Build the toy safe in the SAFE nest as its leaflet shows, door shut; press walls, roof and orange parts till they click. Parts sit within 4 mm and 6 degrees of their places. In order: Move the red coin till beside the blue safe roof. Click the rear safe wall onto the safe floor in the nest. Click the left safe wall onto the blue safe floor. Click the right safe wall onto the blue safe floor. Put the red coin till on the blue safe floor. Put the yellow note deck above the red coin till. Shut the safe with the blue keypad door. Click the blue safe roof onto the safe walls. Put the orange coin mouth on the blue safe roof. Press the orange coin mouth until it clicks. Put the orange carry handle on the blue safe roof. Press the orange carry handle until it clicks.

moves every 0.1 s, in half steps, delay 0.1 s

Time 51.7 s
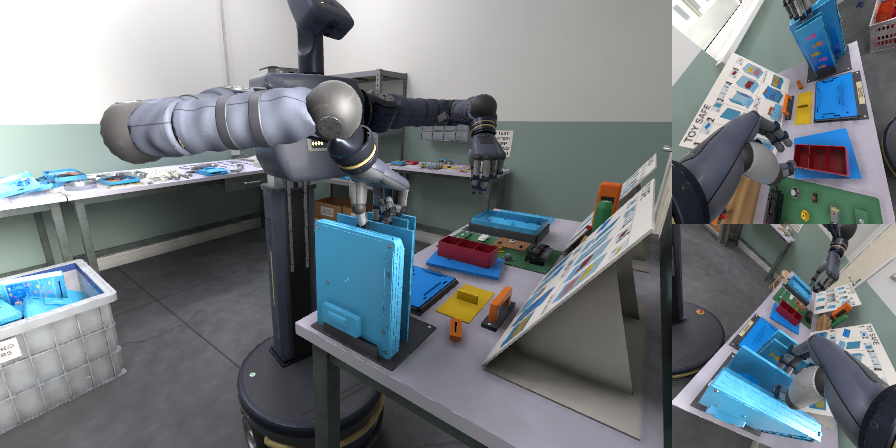C517 R517544386503600503567495574017t515530624i524563625m506562625r490540566l478539559e426503382 L592541466500600500517500599019t515471624i524436625m506436625r490460566l479461559e605494569

hold
Rm500503500
hold
Rm500503501
Rt500504500i500496500m500498501
Rm500497501
Rt500504500i500495500m500495500
Rt500504500i500495500m500495500
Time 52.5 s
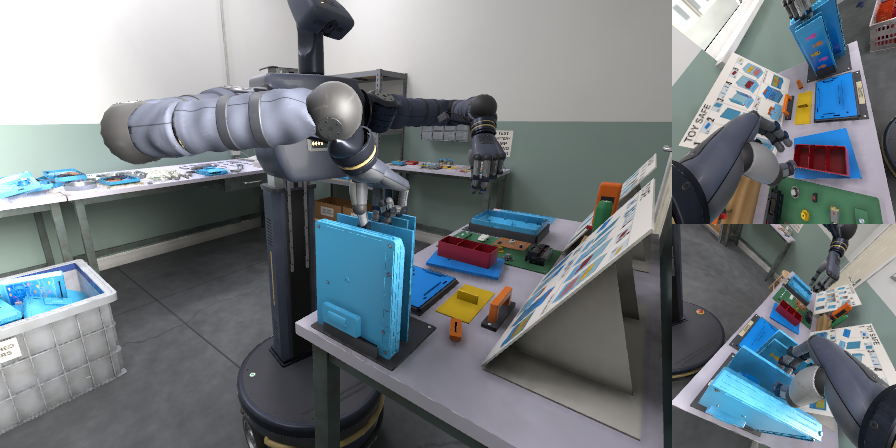C517 R517544386503600503567495574011t515534624i524560625m506560625r490540566l478539559e426503382 L592541466500600500517500599019t515471624i524436625m506436625r490460566l479461559e605494569

Rt500504500i500495500m500495500
R500500500t500504500i500495500m500495500
Rt500504500i500495500m500495500
Rt501507498i499496499m500496498
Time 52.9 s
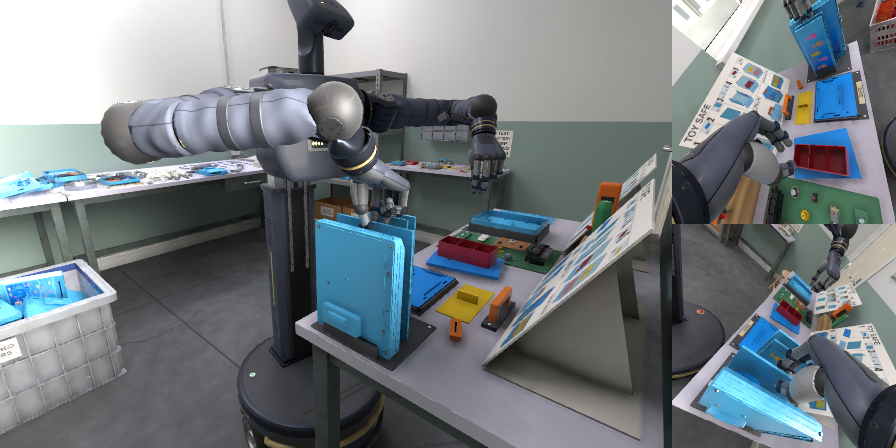C517 R517544386503600503567496575002t515537625i524554626m506554626r490540566l478539559e426503382 L592541466500600500517500599019t515471624i524436625m506436625r490460566l479461559e605494569

Rt503525489i497489495m499489493r500500498l501500498
Rt506540476i495482489m498482487r500500497
R500498500t507542472i494479488m498479486r500500497l501500497
R500488500t507542473i494478488m498478486r500500497
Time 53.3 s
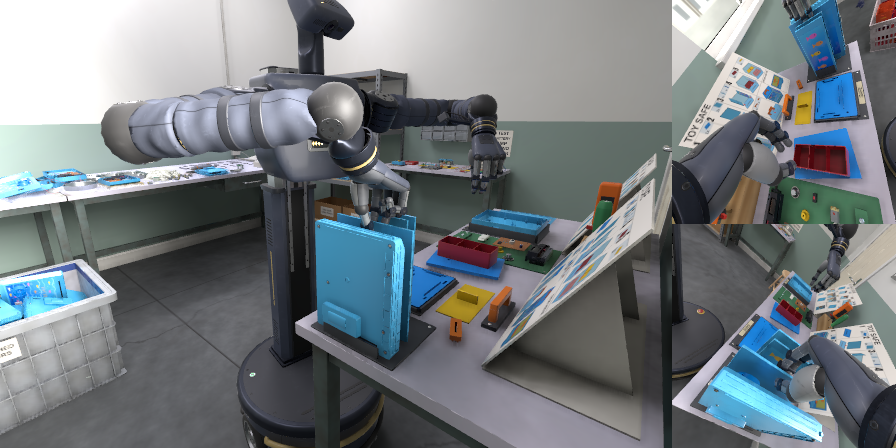C517 R517544386503600503567496575000t515541623i524553625m506553625r490540563l479539557e426503382 L592541466500600500517500599019t515471624i524436625m506436625r490460566l479461559e605494569

R500474500r500500497l500500498
R500456500r500500497l500500498
R500442500r500500497l500501498e504474497
R499438502e506468497
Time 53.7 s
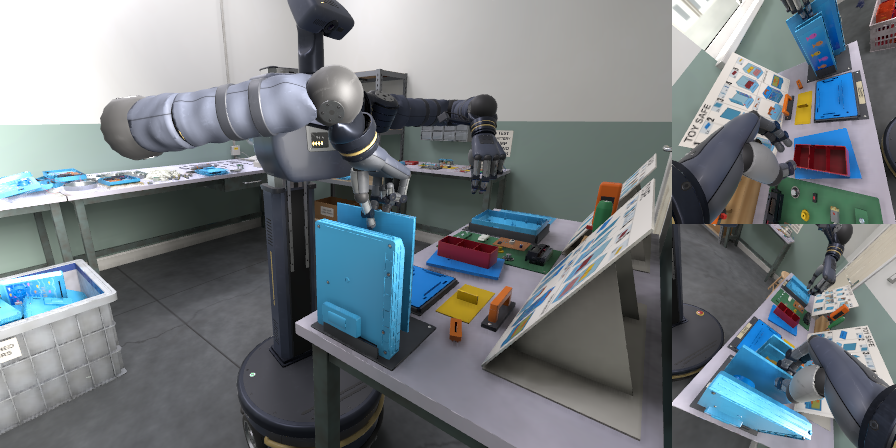C517 R517538386503600503567496574000t515541623i524553625m506553625r490540560l479539554e426501382 L592541466500600500517500599019t515471624i524436625m506436625r490460566l479461559e605494569

R499436502r500501498l500501498
R499430502
R498422504
R499412506500504500500r499501498l500501499
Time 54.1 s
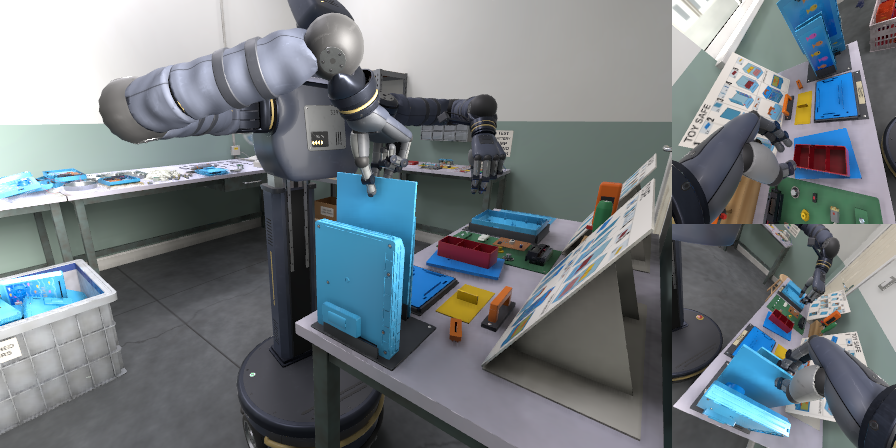C517 R517523386503600503567496574000t515541623i524553625m506553625r490541558l479541552e427495382 L592541466500600500517500599019t515471624i524436625m506436625r490460566l479461559e605494569

R501404512500510500500e506452501
R502398517500518500500
R502396522500524500500r500502499l500500499
R507396526500526500500
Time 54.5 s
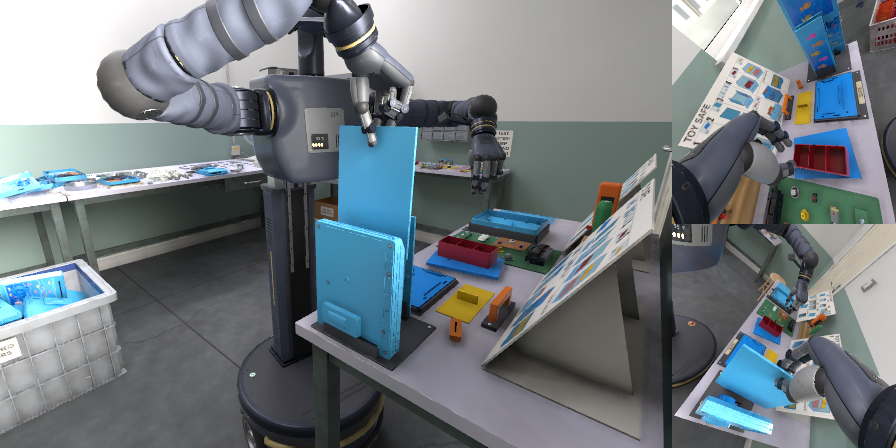C517 R517503389504600503573496568000t515541623i524553625m506553625r490542556l478542551e428486382 L592541466500600500517500599020t515471624i524436625m506436625r490460566l479461559e605495569

R509404530500528500500
R517414532500532500500e507446508
R525426534500534500500e509446509
R529446531500532500500
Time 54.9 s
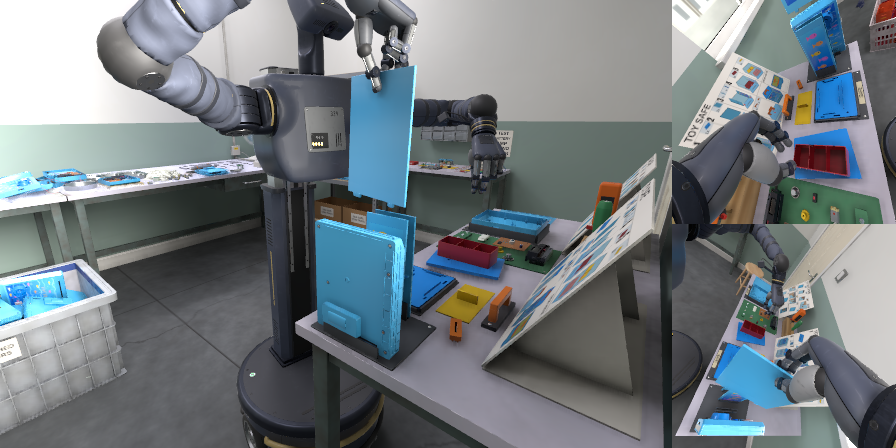C517 R520483395504600502586496550000t515541623i524553625m506553625r490543555l478542551e430476383 L592541466500600500517500599020t515471624i524436625m506436625r490460566l479461559e605495569

R530466525500528500500
R531482519501526498500
R534494518501524498500
R540504519500526500500
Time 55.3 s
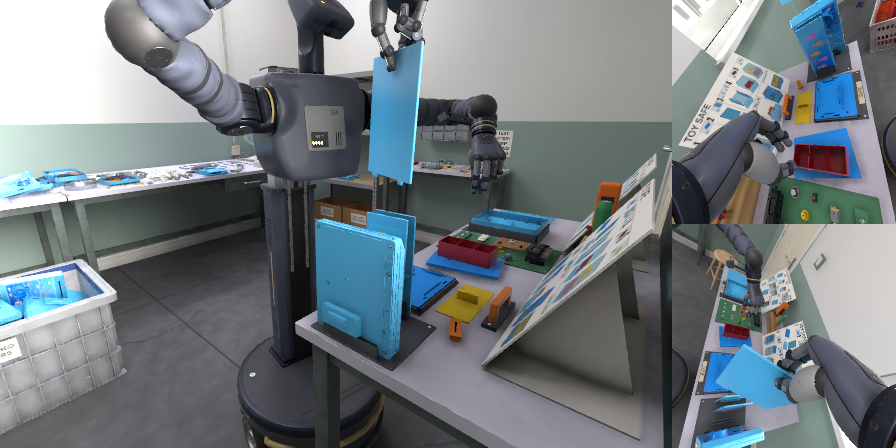C517 R527477400504600501596495529000t515541623i524553625m506553625r490543555l478542551e434468385 L592541466500600500517500599020t515471624i524436625m506436625r490460566l479461559e605494569

R545516522500528500500
R552532521500532500500e522482505
R559546520498536499500e528482506
R559560520498538499500e534486504
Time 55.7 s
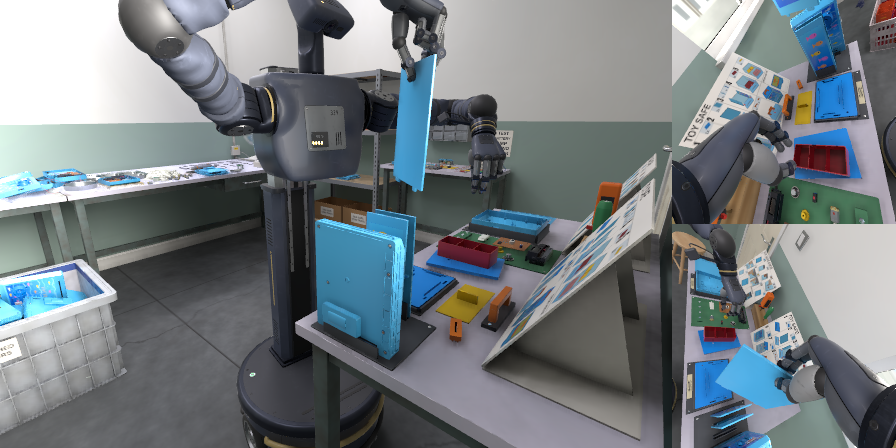C517 R537482404504600501599496510000t515541623i524553625m506553625r490543555l478542551e438465385 L592541466500600500517500599020t515471624i524436625m506436625r490460566l479461559e605494569

R559572522500538500500e539492503
R554582522501538498500e544496503
R549590524499538497500e547500505
R540596523498538499500e552504505
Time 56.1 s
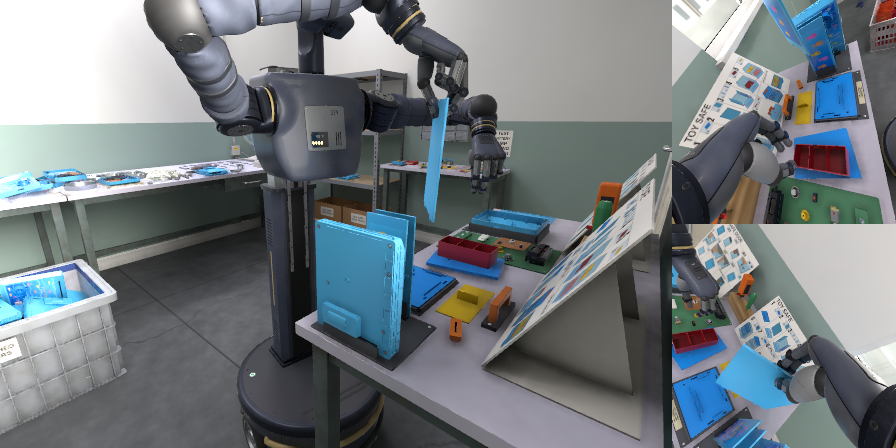C517 R549498409504600499598496482000t515541623i524553625m506553625r490543555l478542551e446463386 L592541466500600500517500599020t515471624i524436625m506436625r490460566l479461559e605494569

R533598524500538500500e556508505
R524598527500538500500e559514504
R515600526500538500500e561520505
R508598523498536499500e560526507
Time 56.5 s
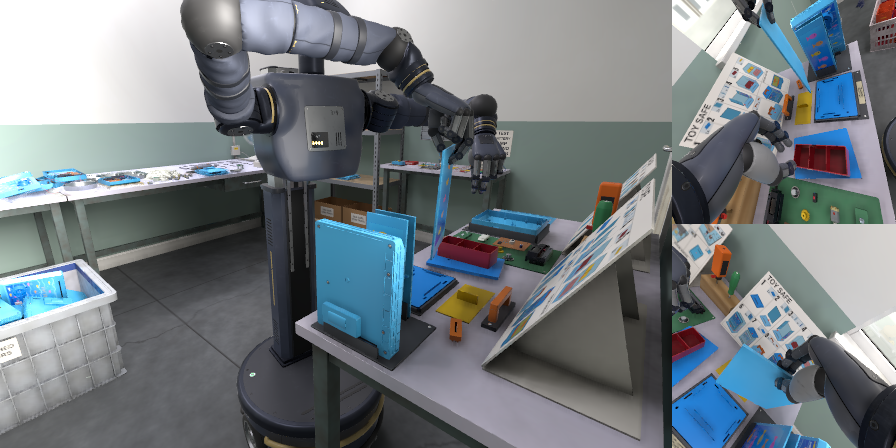C517 R555519414503600498590496456000t515541623i524553625m506553625r490543555l478542551e458465387 L592541466500600500517500599020t515471624i524436625m506436625r490460566l479461559e605494569

R503594520498536499500e557530508
R500576513501530498500e545532506
R499554506501522498500e531522505
R499526502e515514501
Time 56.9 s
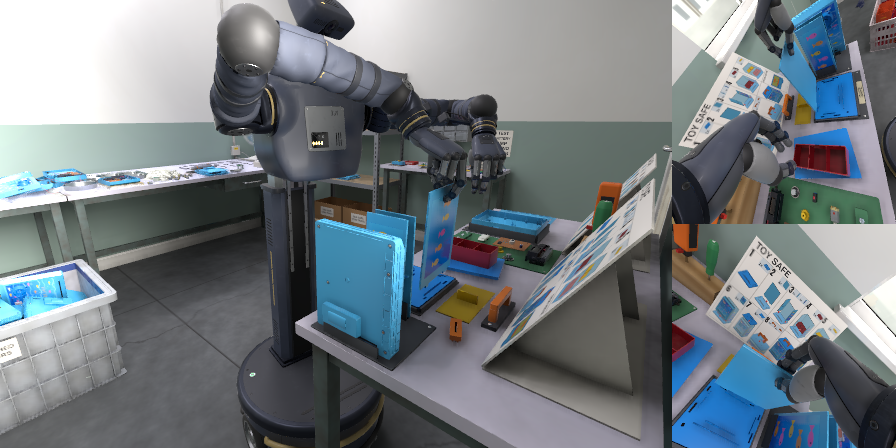C517 R556537418504600497577496436000t515541623i524553625m506553625r490543555l478542551e470471389 L592541466500600500517500599020t515471624i524436625m506436625r490460566l479461559e605494569

Re506504501
hold
hold
R500500500t506541474i493477488m498478486
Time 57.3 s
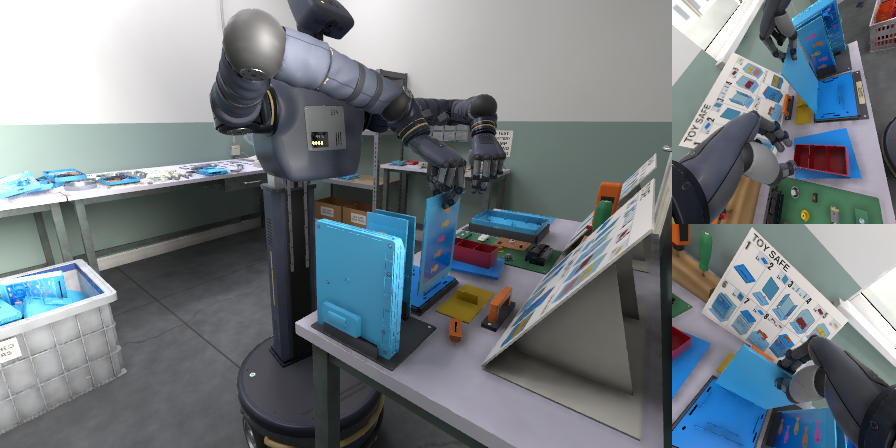C517 R556539418504600497575495434000t515541623i524553625m506553625r490543555l478542551e472472389 L592541466500600500517500599020t515471624i524436625m506436625r490460566l479461559e605494569

Rl502497503
hold
Rl502497503
hold
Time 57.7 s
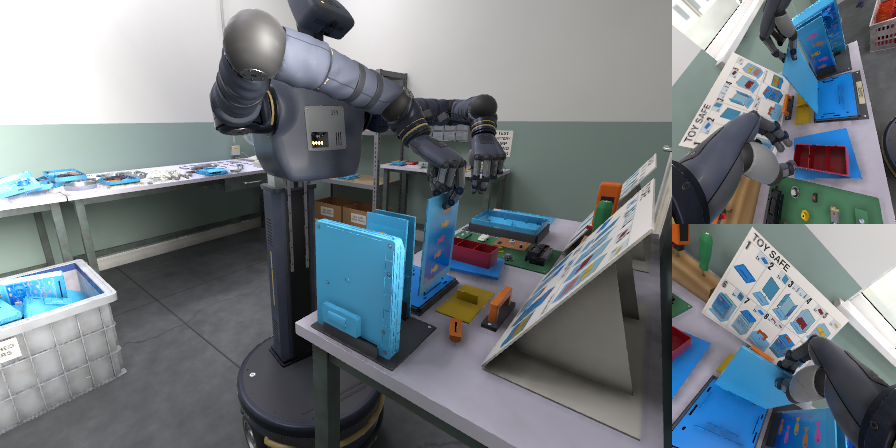C517 R556539418504600497575495434000t515540623i524552625m507553625r490543556l479538553e472472389 L592541466500600500517500599020t515471624i524436625m506436625r490460566l479461559e605494569

Rl501500501
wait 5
R497504501498504499500
R496508500496506498500
R495510502497504496500
R497508501499502497500
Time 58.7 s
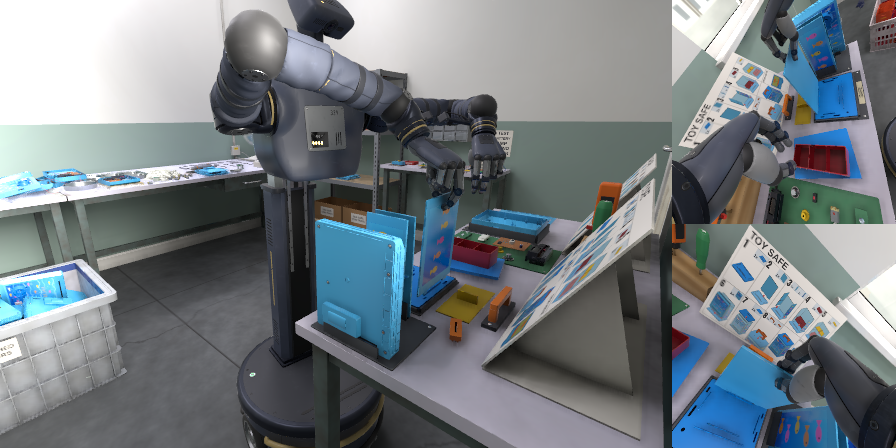C517 R556540418504600496573494432000t515540623i524552625m507553625r490543556l480538554e472473389 L592541466500600500517500599020t515471624i524436625m506436625r490460566l479461559e605494569

R497506501
R500502500500502500500
hold
hold
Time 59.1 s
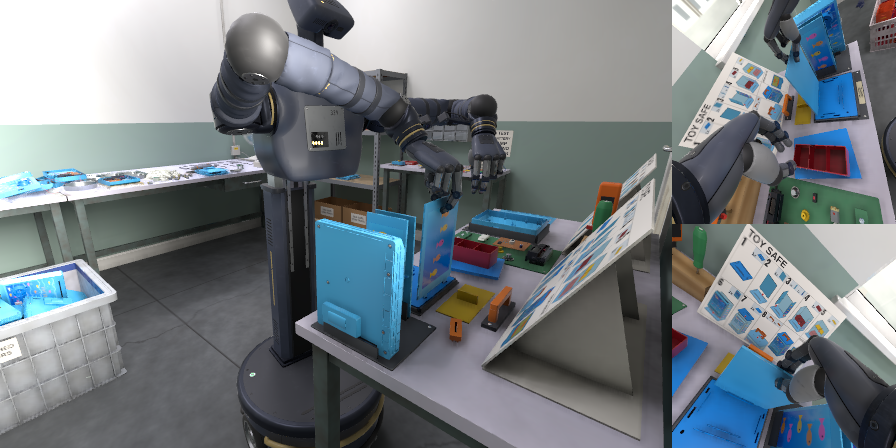C517 R555541418505600495572493431000t515540623i524552625m507553625r490543556l480538554e472474389 L592541466500600500517500599020t515471624i524436625m506436625r490460566l479461559e605494569

hold
R499500502498500499500
hold
R499502502
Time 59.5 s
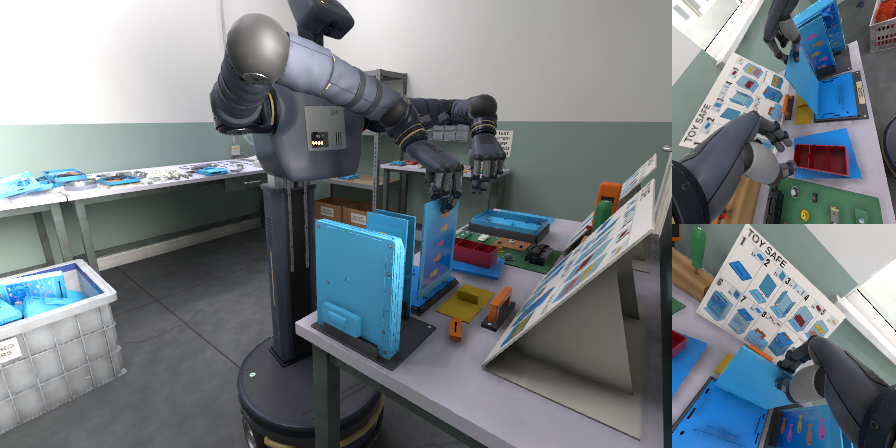C517 R556541418506600495572492431000t515540623i524552625m507553625r490543556l480538554e473474389 L592541466500600500517500599020t515471624i524436625m506436625r490460566l479461559e605494569

R500504500
R500506500
R500506500
hold
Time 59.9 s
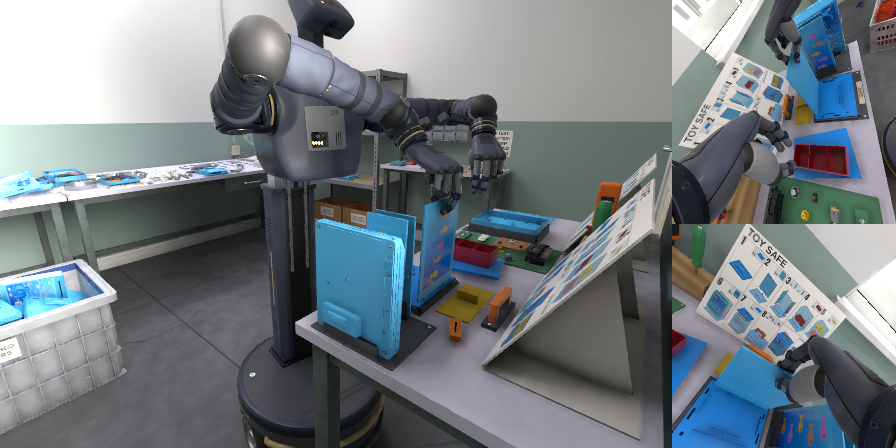C517 R556542418506600495572492431000t515540623i524552625m507553625r490543556l480538554e473475389 L592541466500600500517500599020t515471624i524436625m506436625r490460566l479461559e605494569

hold
hold
R498506499
R498512499
R499516502
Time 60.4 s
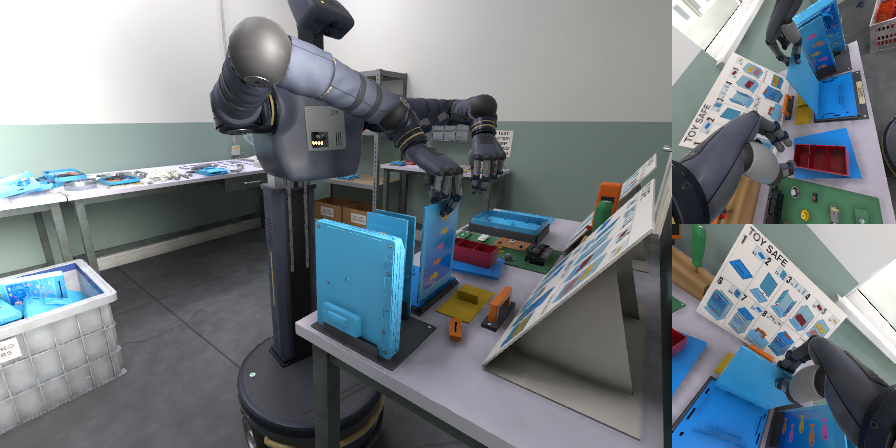C517 R556543418506600495572492431000t515540623i524552625m507553625r490543556l480538554e473475389 L592541466500600500517500599020t515471624i524436625m506436625r490460566l479461559e605494569

R499522502
R498528499
R498532499
R498532499
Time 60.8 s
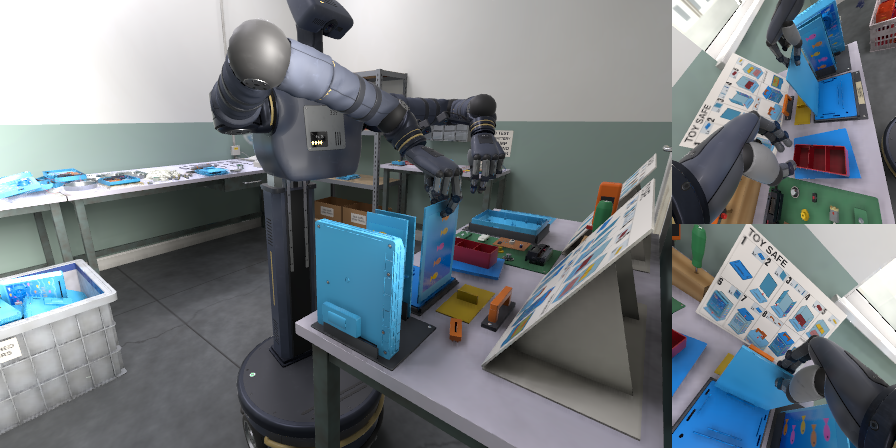C517 R556544418507600494572491431000t515541623i524552625m507553625r490543556l480538554e473476389 L591541467500600500517500599020t515471624i524436625m506436625r490460566l479461559e605494569

R498530499
R498522499
R498514499
R498512499
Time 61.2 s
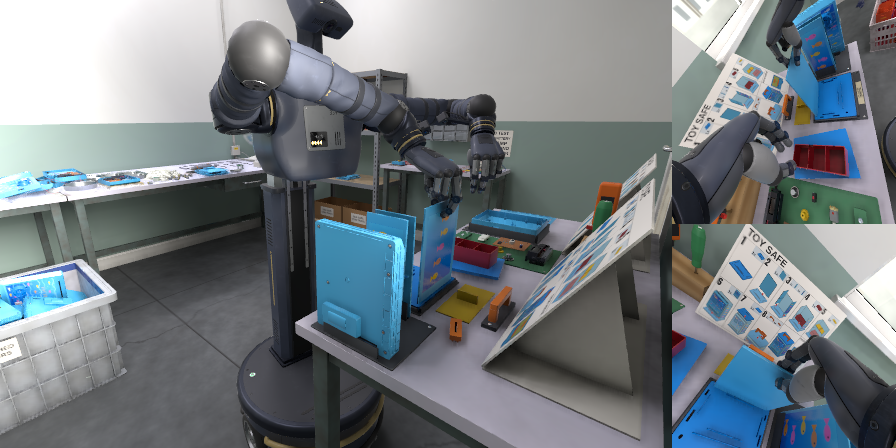C517 R556544418507600494572491431000t515541623i524552625m507553625r490543556l480538554e473476389 L591541467500600500517500599020t515471624i524436625m506436625r490460566l479461559e605494569

hold
hold
Rt504533482i495483491m498483490l500500501
Rt501512496i498494498m499494497l500500501
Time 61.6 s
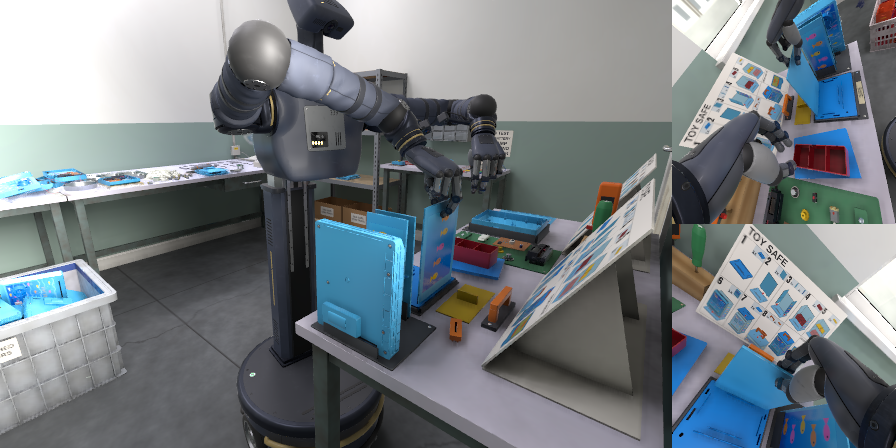C517 R556544418507600494572491431000t515541623i524552625m507553625r490543556l480538554e473476389 L591541467500600500517500599020t515471624i524436625m506436625r490460566l479461559e605494569

Rt500499500i500501500m500501500l501500500
Rt500498500i501502500m500502500l501500500
Rt500497500i501503500m500503500
Rt500497500i500504500m500503500
Rt501494500i500506500m500505500r500498504l500500501
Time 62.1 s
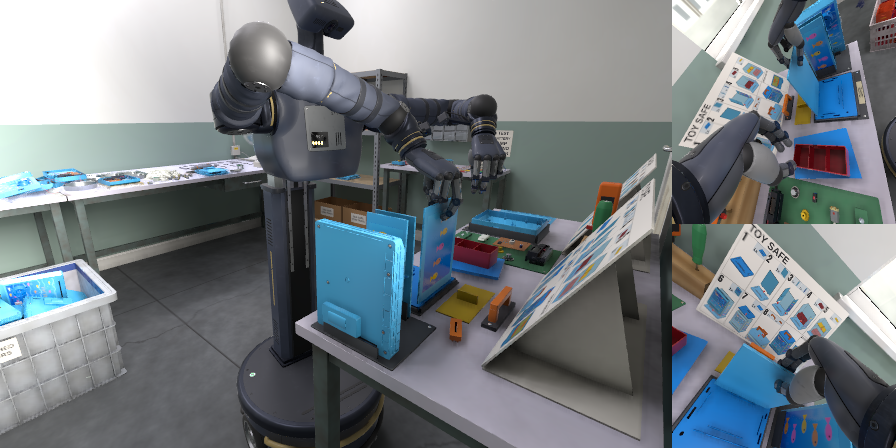C517 R555545418506600495572492431003t514537624i524555625m506556625r490544556l480538554e473477389 L592541466500600500517500599020t515471624i524436625m506436625r490460566l479461559e605494569

Rr500497506l500500502
Rt500498500m500503500r500499504l500501504
Ri499501500r500498504
R500498500r500498503l500501503e501492503
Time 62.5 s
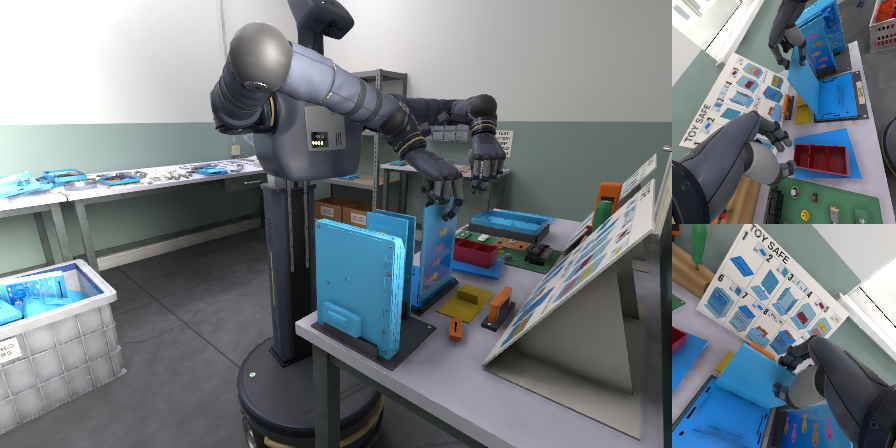C517 R555545418506600495572492431014t515532624i524561625m506561625r490541561l479538557e473477389 L592541466500600500517500599020t515471624i524436625m506436625r490460566l479461559e605494569

R500484500r500499503e498484504
R500468500r500500502e495478504
R499452502
R499444502500498500500r500501502
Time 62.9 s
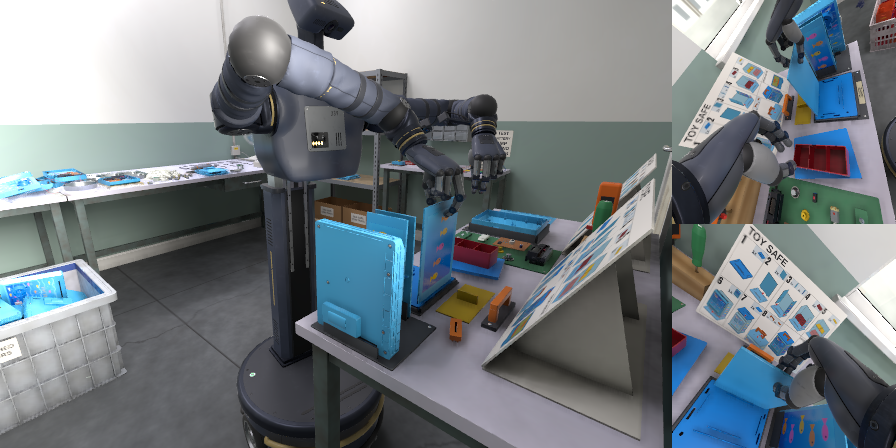C517 R556542418506600495572492431014t515533624i523561625m506561625r490540564l479539560e473474389 L592541466500600500517500599020t515471624i524436625m506436625r490460566l479461559e605494569

R498450499500490500500
R497462496500480500500
R494466494500470500500
R490462493500466500500
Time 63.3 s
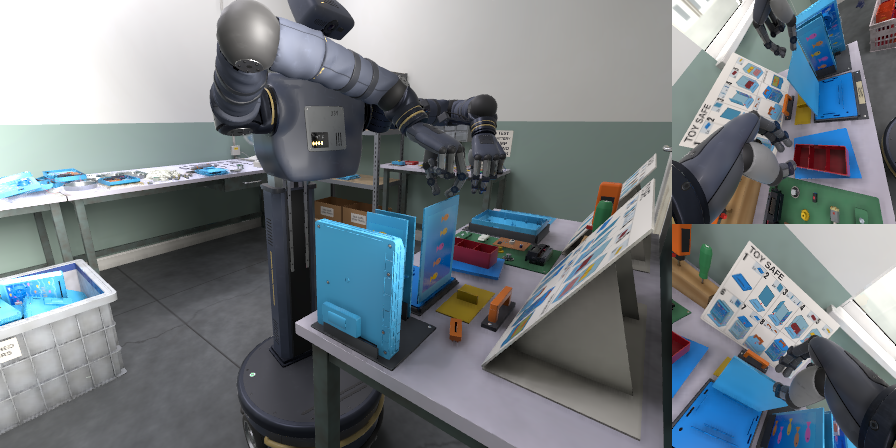C517 R555532418506600495577492437014t515533624i523561625m506561625r490541566l479539560e469469389 L592541466500600500517500599020t515471624i524436625m506436625r490460566l479461559e605494569

R485462490502464501500e443486488
R482462486502462501500
R479464484502462501500
R476468481500464500500
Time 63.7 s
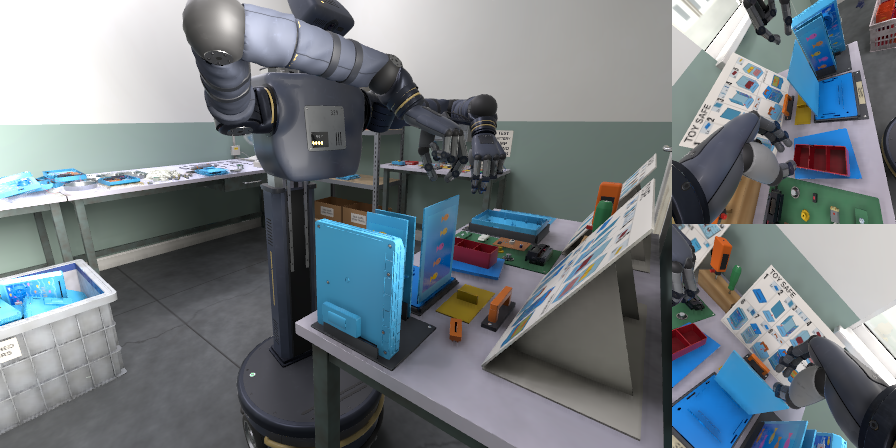C517 R553524416507600497591493459014t515533624i523561625m506561625r490541566l479539560e457467386 L592541466500600500517500599020t515471624i524436625m506436625r490460566l479461559e605494569

R474474477500464500500
R474478477500466500500
R473484479502466501500
R473490479501468503500
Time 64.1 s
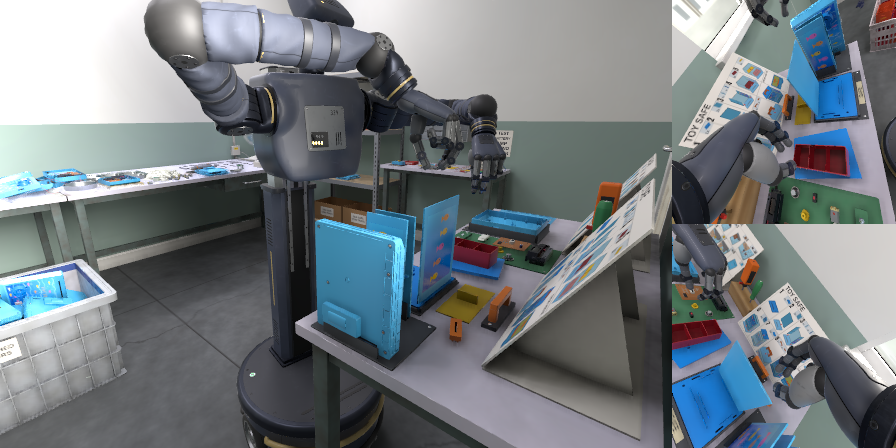C517 R547518412507600499598493484014t515533624i523561625m506561625r490541566l479539560e445469384 L592541466500600500517500599020t515471624i524436625m506436625r490460566l479461559e605494569

R472496476499468502500
R472500476500468500500
R473504479500468500500
R473510479499468502500e477524497
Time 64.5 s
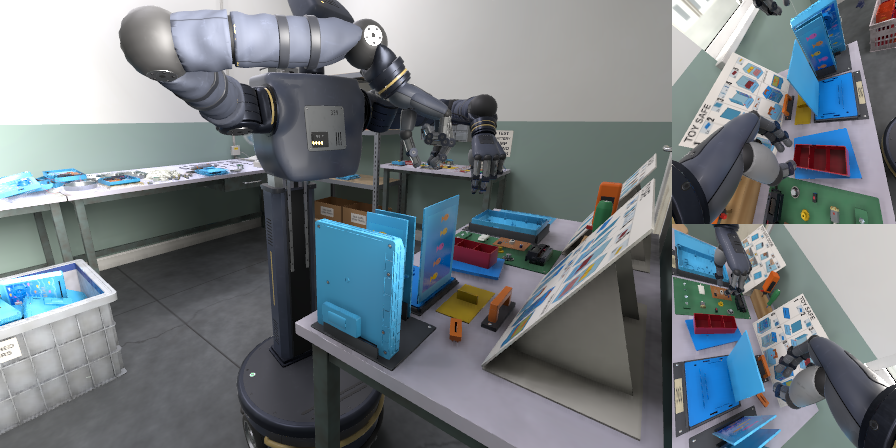C517 R541517406507600501599493511014t515533624i523561625m506561625r490541566l479539560e436475382 L592541466500600500517500599020t515471624i524436625m506436625r490460566l479461559e605494569

R472516481499468502500e477526497
R472522481499466502500e481528497
R474530481499464502500
R475532482500462500500
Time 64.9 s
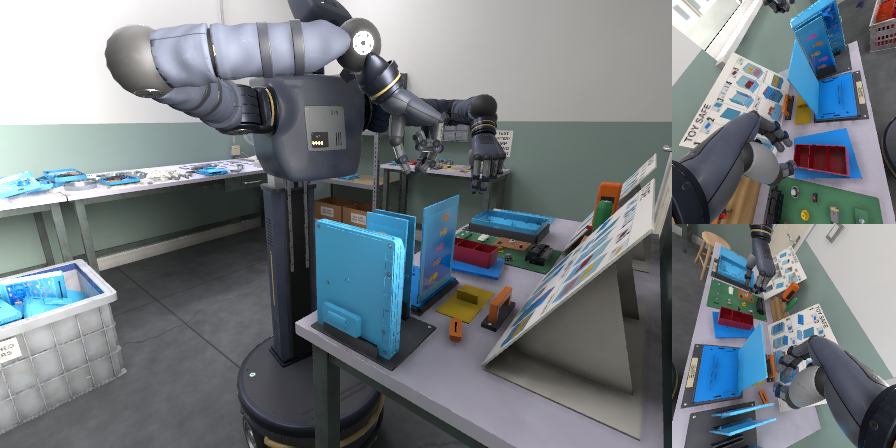C517 R536520403506600501595494531014t515533624i523561625m506561625r490541566l479539560e432480382 L592541466500600500517500599020t515471624i524436625m506436625r490460566l479461559e605494569

R476536485502462501500
R479538489499460502500
R484538492499460502500
R489534494499462502500
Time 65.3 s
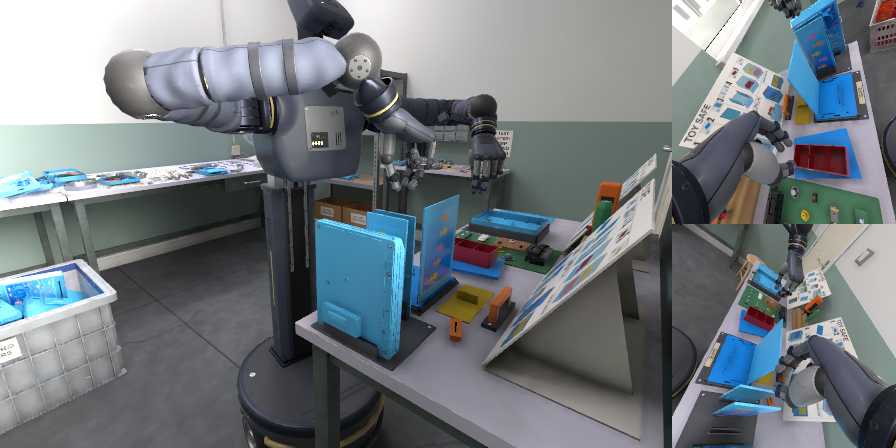C517 R530528399504600503580495559014t515533624i523561625m506561625r490541566l479539560e432489381 L592541466500600500517500599020t515471624i524436625m506436625r490460566l479461559e605494569

R493526496499470502500
R494518499500478500500
R497510501500488500500
hold
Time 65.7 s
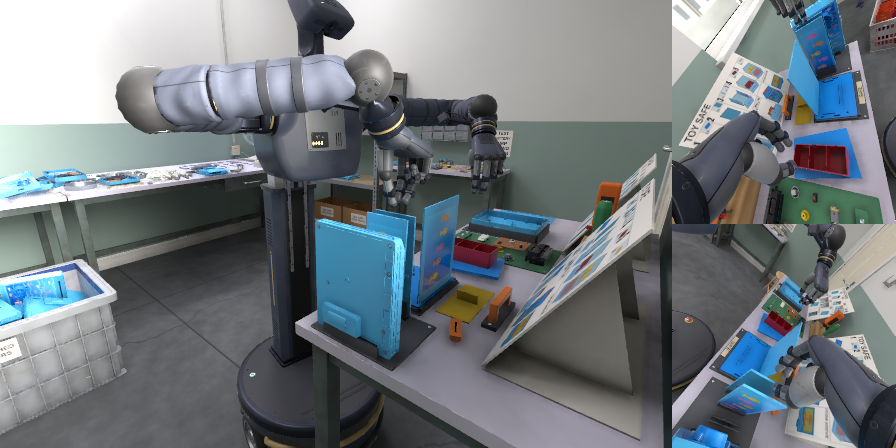C517 R529533399503600503568495574014t515533624i523561625m506561625r490541566l479539560e435492381 L592541466500600500517500599020t515471624i524436625m506436625r490460566l479461559e605494569

hold
hold
hold
R499514502
R501528503e501508498
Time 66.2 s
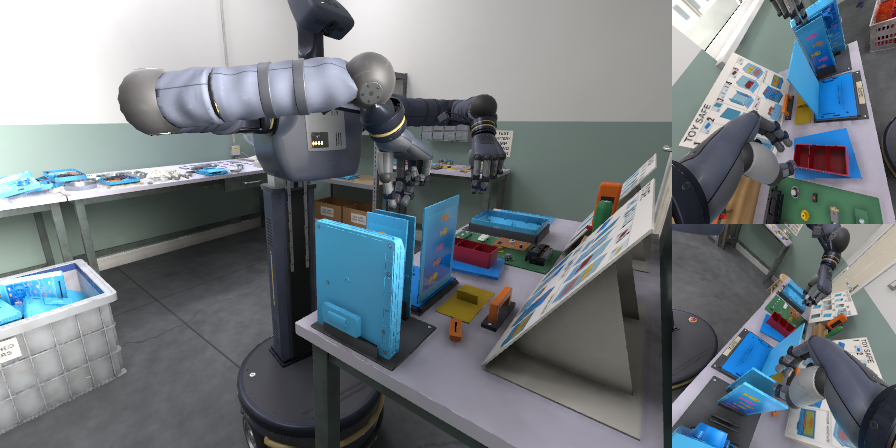C517 R529534399503600503566495575014t515533624i523561625m506561625r490541566l479539560e435493381 L592541466500600500517500599020t515471624i524436625m506436625r490460566l479461559e605494569

R499538502e500508500
R500538500
R500532500
R500522500
